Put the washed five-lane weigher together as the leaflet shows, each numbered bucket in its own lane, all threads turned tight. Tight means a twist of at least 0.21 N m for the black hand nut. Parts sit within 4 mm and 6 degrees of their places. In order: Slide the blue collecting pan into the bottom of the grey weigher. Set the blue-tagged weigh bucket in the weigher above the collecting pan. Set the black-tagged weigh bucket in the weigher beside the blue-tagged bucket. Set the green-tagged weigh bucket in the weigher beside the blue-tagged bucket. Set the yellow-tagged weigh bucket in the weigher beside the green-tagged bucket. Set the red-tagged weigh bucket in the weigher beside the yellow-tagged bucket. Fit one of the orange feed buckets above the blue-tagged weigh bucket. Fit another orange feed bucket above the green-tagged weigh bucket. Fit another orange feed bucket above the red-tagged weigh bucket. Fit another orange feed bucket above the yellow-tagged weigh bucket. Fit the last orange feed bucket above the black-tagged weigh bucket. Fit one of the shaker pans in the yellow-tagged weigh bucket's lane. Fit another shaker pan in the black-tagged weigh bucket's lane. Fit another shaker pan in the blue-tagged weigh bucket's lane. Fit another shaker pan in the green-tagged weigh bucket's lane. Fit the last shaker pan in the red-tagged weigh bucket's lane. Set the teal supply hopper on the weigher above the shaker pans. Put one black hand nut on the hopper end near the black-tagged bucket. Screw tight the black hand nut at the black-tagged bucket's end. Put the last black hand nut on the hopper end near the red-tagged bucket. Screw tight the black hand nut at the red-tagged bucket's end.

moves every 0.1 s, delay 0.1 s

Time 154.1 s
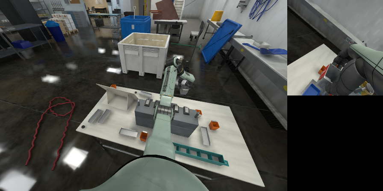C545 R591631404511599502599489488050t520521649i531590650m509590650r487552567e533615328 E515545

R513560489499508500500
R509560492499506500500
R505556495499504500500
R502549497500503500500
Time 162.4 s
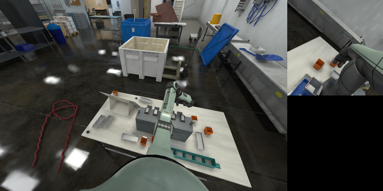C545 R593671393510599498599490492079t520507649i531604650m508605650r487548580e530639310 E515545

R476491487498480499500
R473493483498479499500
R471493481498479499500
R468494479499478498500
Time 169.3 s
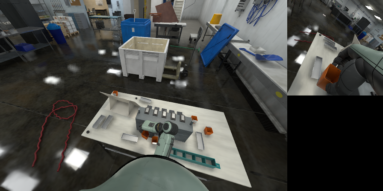C545 R510679333490599508421487559050t520520649i531589650m508589650r487552567e511668248 E515545

R519451521501531502500
R520459530501532501500
R520467539502533501500
R521475546502533501500
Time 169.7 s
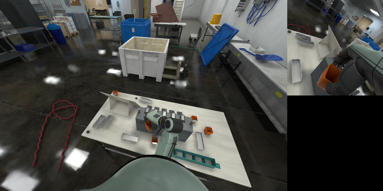C545 R518661342492599513451485586050t520520649i531589650m508589650r487552567e514667254 E515545

R521482552502532500500
R520490556502532499500
R518496558502531499500
R517500559502530498500
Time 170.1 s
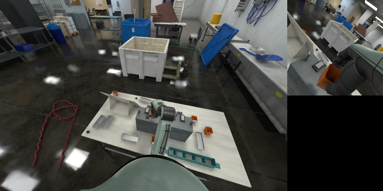C545 R527653364498598517498483598050t520520649i531589650m508589650r487552567e516664268 E515545

R516504559501529498500
R514507557501528498500
R512509554501527499500
R510510547501526499500
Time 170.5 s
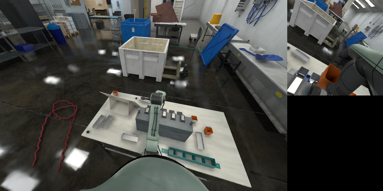C545 R534654389507598516541483590050t520520649i531589650m508589650r487552567e514658286 E515545

R509511540500524499500
R507511535500523499500
R505511530500522499500
R505512526500522500500
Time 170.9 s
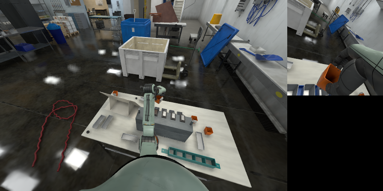C545 R539659408512599512571483569050t520520649i531589650m508589650r487552567e511649301 E515545

R504512521500522500500
R503513515499523501500
R501514510499523501500
R501514503499525501500
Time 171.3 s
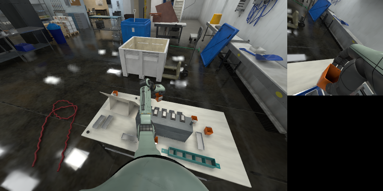C545 R540664417513599507590485540050t520520649i531589650m508589650r487552567e508638314 E515545

R500517493499530502500
R498521484500531503500
R496525476500529503500
R497524477500523502500
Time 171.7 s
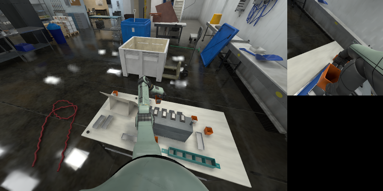C545 R540672414512599500599488499050t520520649i531589650m508589650r487552567e506627324 E515545

R498521484500515501500
R499514492500507501500
hold
R500501500
